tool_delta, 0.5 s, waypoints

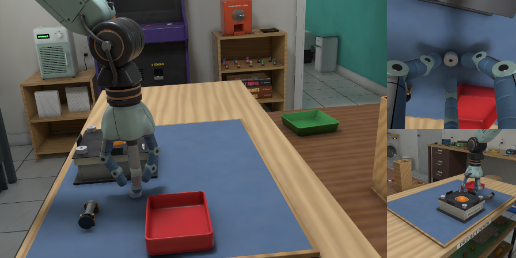R -128 343 671, 0 100 0, 97 0 -26, 31, tips 0 -24 147, 20 11 146, -20 11 147. Base. Camera 388, -2 35 94, 100 6 0

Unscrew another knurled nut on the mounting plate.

R508480433500499610501t500500500i500500500m499501500 B500500500
